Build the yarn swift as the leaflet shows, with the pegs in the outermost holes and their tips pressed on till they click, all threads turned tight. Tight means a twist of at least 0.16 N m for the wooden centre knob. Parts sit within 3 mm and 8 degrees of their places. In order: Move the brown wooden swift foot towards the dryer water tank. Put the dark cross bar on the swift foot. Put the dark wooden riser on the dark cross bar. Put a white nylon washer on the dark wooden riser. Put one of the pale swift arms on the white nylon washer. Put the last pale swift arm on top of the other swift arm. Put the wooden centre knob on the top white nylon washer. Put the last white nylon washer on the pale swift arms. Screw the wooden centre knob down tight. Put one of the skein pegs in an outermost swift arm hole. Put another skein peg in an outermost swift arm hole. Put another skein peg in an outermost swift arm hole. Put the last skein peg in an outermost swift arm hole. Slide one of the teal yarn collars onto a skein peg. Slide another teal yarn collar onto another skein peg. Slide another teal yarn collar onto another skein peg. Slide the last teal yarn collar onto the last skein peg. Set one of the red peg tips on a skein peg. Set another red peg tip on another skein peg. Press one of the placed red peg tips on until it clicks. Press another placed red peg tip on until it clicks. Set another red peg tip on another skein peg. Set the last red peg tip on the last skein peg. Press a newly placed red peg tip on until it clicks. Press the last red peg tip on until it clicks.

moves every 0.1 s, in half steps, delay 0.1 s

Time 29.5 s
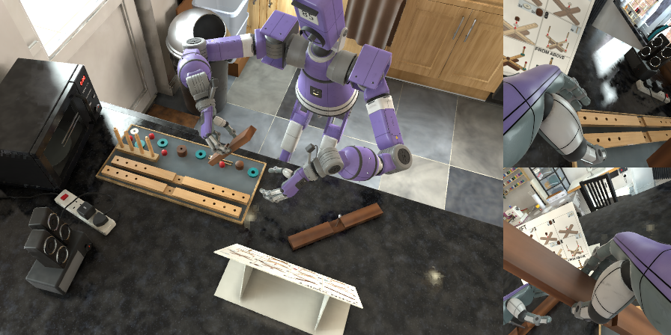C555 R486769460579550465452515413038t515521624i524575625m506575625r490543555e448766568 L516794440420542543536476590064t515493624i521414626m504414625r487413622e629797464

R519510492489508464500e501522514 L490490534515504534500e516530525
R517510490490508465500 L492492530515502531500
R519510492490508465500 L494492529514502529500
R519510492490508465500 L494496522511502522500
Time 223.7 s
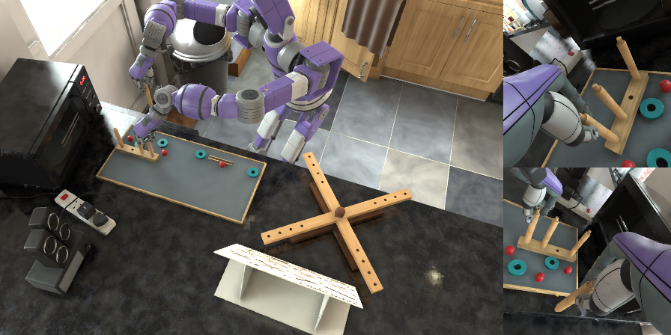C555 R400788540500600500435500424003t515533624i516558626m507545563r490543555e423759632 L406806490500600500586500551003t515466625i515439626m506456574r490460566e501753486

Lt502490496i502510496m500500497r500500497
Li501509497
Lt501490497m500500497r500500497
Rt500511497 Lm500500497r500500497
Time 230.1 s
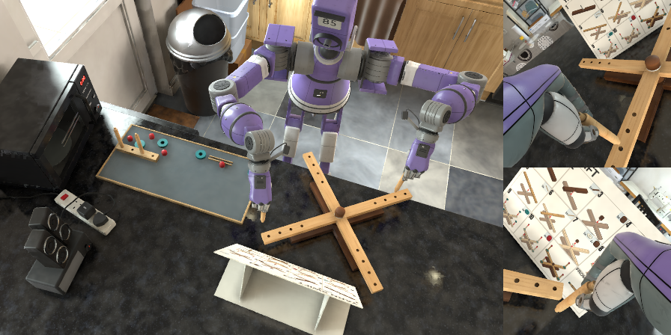C555 R513785407501600501501501400003t514534624i516558626m507545563r490543555e481755497 L631782439500600500533500594003t515465624i516440625m507455563r489457556e690755512

R516516464 L540524511
R505514484 L517518507
L504510502
R499502498t503511497
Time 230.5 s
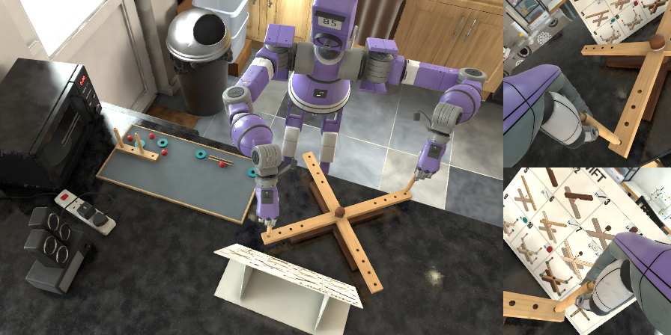C555 R517788399500600501501501400003t514534624i516558626m507545563r490543555e491756492 L640787442500600501534499594003t515465624i516440625m507455563r489457556e694759520

hold
hold
hold
hold
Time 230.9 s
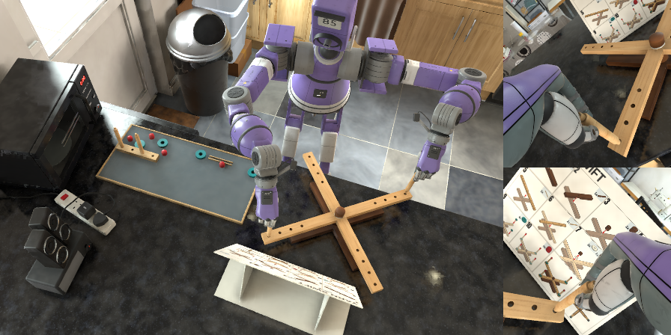C555 R517788399500600500501500400003t516533624i516558626m507545563r490543555e491756492 L640788442501600501534499594003t515465624i516440625m507455563r489457556e694759520

R498500501 L497498500
hold
R498500501
L498500501
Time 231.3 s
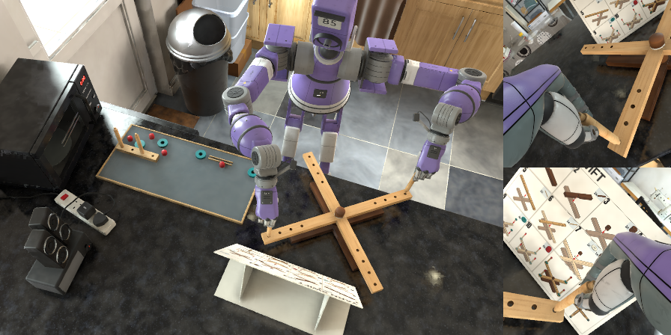C555 R517788399500600500501500400003t516534624i516558626m507545563r490543555e491756492 L640787441501600501533499594003t515465624i516440625m507455563r489457556e694759520

Rt500511497
L500500500t500491498i502509497
L502502499
R501504502 L500508497498500501500
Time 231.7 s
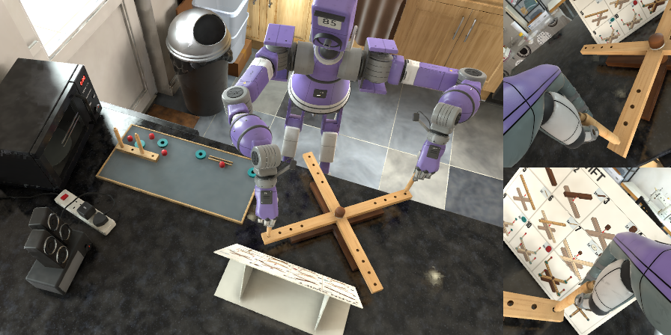C555 R517788399500600500501500400003t515534624i516558626m507545563r490543555e490756492 L640787442501600501534499594003t515465624i516440625m507455563r489457556e694759520

R501506502 L500510497
R500506500 L499510498
R499506498 L499508498
R500510500 L500510500
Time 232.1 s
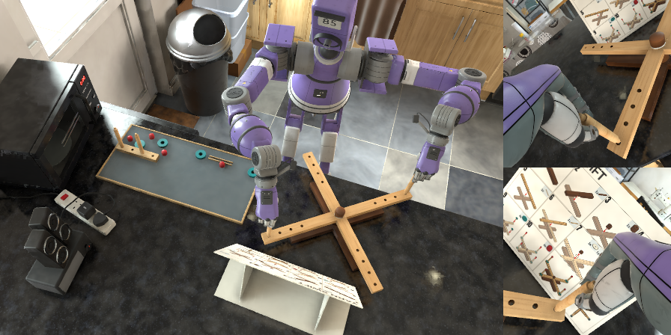C555 R517789399500600500501500400003t515534625i516558626m507545563r490543555e490757492 L640789441500600500534500594003t515466624i516440625m507455563r489457556e694759520

R500512500 L500510500
Re497496502 L500508500
hold
hold
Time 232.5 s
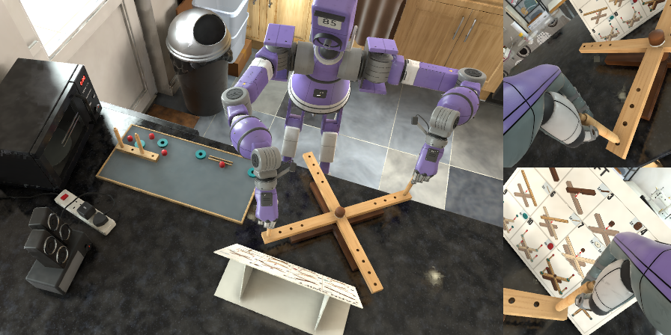C555 R517791399500600500501500400003t515534625i516558626m507545563r490543555e490757492 L640791441500600500534500594003t514466624i516440625m507455563r489457556e694760520

hold
L500490500
L503482500
L507486500500500503500t502490497
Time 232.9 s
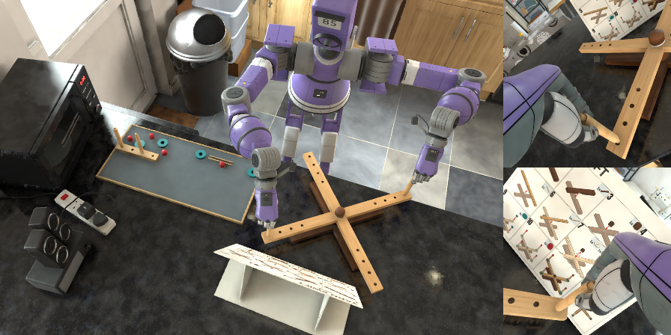C555 R517791399500600500501500400003t515534625i516558626m507545563r490543555e490757492 L640790441500600500533500594003t514466624i516440625m507455563r489457556e694759520

L509496499501500504500
hold
L503502500
hold
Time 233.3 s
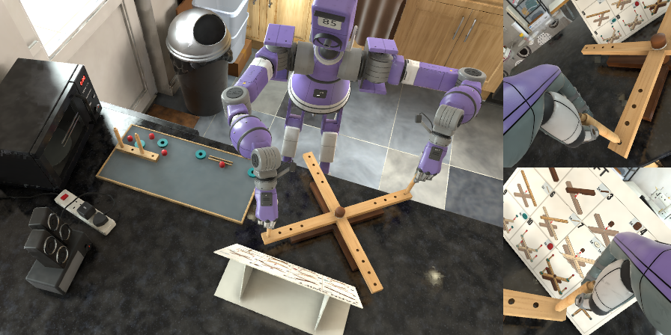C555 R517791399500600500501500400003t515534625i516558626m507545563r490543555e490757492 L641789441498600500533500594003t515465624i516440625m507455563r489457556e694760521

hold
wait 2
L497500500500500497500
L497504500
L499506498
